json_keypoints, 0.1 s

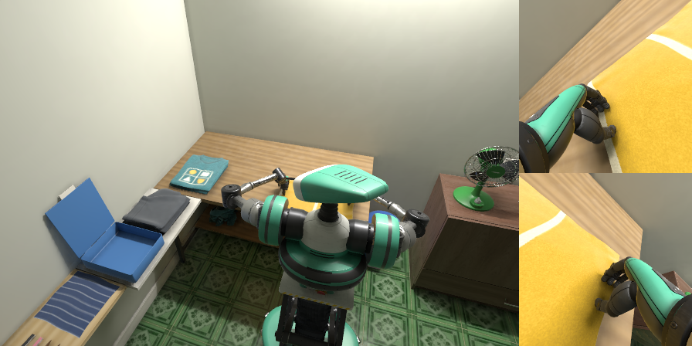R 608 -100 22, 0 -1 -100, 100 1 0, 36, tips 15 21 124, 21 72 125, 4 73 125, -13 73 122, -28 75 109. L 599 275 20, -2 0 -100, -100 -1 2, 36, tips 15 -21 124, 21 -72 126, 4 -73 125, -12 -73 122, -27 -74 109. Base. Camera -763 -4 1238, 75 24 -61, 28 -96 -3
{"right": {"points": [608.3, -99.6, 142.3, 579.6, -100.5, 22.4, 636.0, -99.9, 22.2], "thumb": [14.8, 21.2, 124.3], "index": [21.0, 72.2, 125.5], "middle": [3.8, 72.9, 125.1], "ring": [-12.5, 73.0, 121.9], "little": [-27.9, 74.9, 109.4]}, "left": {"points": [600.9, 274.4, 140.4, 571.0, 274.1, 20.9, 627.0, 274.9, 20.0], "thumb": [14.9, -21.3, 124.5], "index": [20.8, -71.9, 125.7], "middle": [4.1, -72.7, 125.3], "ring": [-12.3, -72.7, 121.7], "little": [-27.4, -74.4, 109.3]}, "base": [0.0, 0.0, 0.000]}

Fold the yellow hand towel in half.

{"right": {"points": [608.0, -99.6, 139.9, 579.2, -100.5, 20.0, 636.0, -100.0, 19.8], "thumb": [14.9, 20.6, 124.5], "index": [21.0, 72.3, 125.6], "middle": [3.7, 73.2, 124.8], "ring": [-12.5, 73.0, 121.8], "little": [-27.9, 74.5, 109.4]}, "left": {"points": [600.6, 274.1, 138.8, 570.6, 273.8, 19.2, 627.0, 274.6, 18.4], "thumb": [15.0, -21.0, 124.5], "index": [20.7, -72.0, 125.7], "middle": [4.1, -72.0, 124.9], "ring": [-12.3, -72.8, 121.7], "little": [-27.4, -74.6, 109.3]}, "base": [-0.1, -0.1, 0.000]}
